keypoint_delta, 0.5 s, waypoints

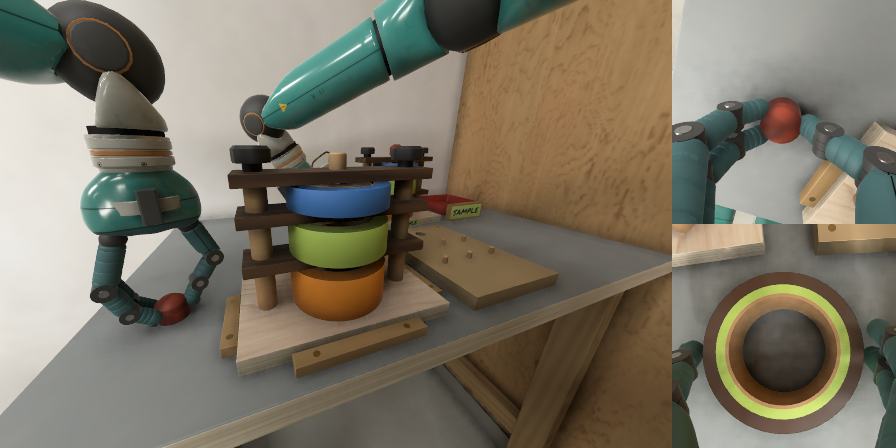R -7 157 441, 47 86 17, 35 0 -94, 124, tips 0 -71 146, 12 70 146, -12 70 146. L -189 165 218, -1 100 -1, 75 1 67, 21, tips 0 19 144, 12 -19 146, -12 -19 146. Base. Head -25 18. Camera 1008, 0 32 95, 100 0 0

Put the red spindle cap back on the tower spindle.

R499501500503500496500500505t500500500i500500500m500500500 L499471500492500490514501511t500469482i500527488m500528487 B500500500 E497500
